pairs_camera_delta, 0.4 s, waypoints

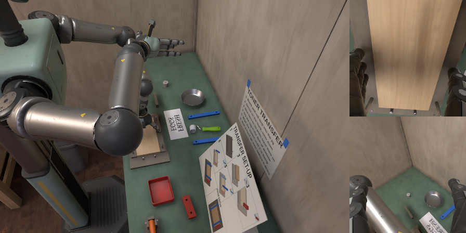R -71 -305 1000, 27 -48 83, 93 35 -10, 126, tips 0 -75 145, 23 103 129, 0 73 147, -23 103 129. L -158 88 1348, 1 67 74, 98 -17 13, 126, tips 0 76 145, 23 -74 147, 0 -74 147, -23 -74 147. Base. Camera 1108, -2 -67 -74

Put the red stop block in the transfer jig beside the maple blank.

R: position x=+17 y=+97 z=+2 rotation rx=-7.8 ry=-1.0 rz=+8.4 grip=-10 thumb thumb_x=+0 thumb_y=+7 thumb_z=+1 index index_x=+0 index_y=+0 index_z=+0 middle middle_x=+0 middle_y=-9 middle_z=+2 ring ring_x=+0 ring_y=+0 ring_z=+0 | L: position x=+2 y=-72 z=-49 rotation rx=+0.3 ry=+5.9 rz=-4.6 grip=-1 thumb thumb_x=+0 thumb_y=+1 thumb_z=+1 index index_x=+0 index_y=+1 index_z=+0 middle middle_x=+0 middle_y=+1 middle_z=+0 ring ring_x=+0 ring_y=+0 ring_z=+0 | base forward=+0 left=+0 turn_left=+0.0
